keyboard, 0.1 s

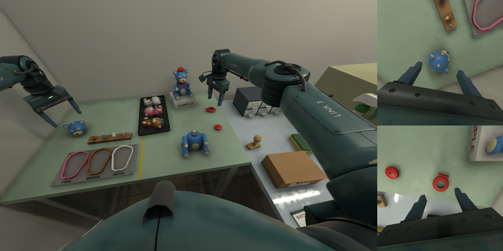R 140 381 572, 1 100 0, -54 1 84, 70. L -521 357 404, 1 100 -1, -49 0 -87, 86. Base. Camera 451, 0 71 71, 100 0 0

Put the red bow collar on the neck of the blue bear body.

-
